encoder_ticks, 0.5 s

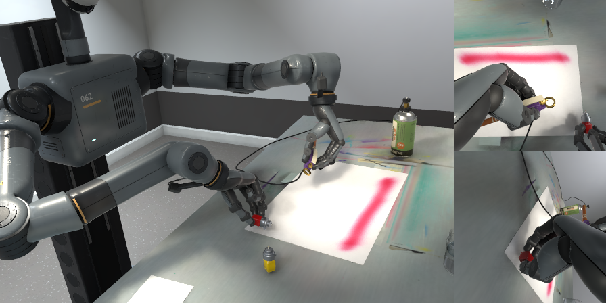R joints 41 49 -50 119 55 -53 -30, 557 -24 41, 48 0 -88, 1 100 0, 17, tips 18 31 123, 25 65 124, 6 64 124, -14 43 57. L joints 65 46 -45 81 82 -91 74, 647 118 132, -44 -51 -74, -75 -25 61, 9, tips 17 -34 123, 25 -59 125, 6 -60 125, -13 -57 121. Torso joints 520. Camera 937 -700 545, -50 77 -40, 86 50 -9
2509,2610,1480,3405,2673,1440,1704,17,18,31,123,25,65,124,6,64,124,-14,43,57,2789,2567,1537,2974,2977,1015,2890,9,17,-34,123,25,-59,125,6,-60,125,-13,-57,121,520

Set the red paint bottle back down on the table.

2493,2603,1467,3389,2655,1461,1695,3,22,62,110,24,49,119,6,49,117,-13,43,57,2790,2567,1537,2972,2977,1015,2889,0,21,-65,108,24,-41,117,6,-50,120,-14,-52,120,520
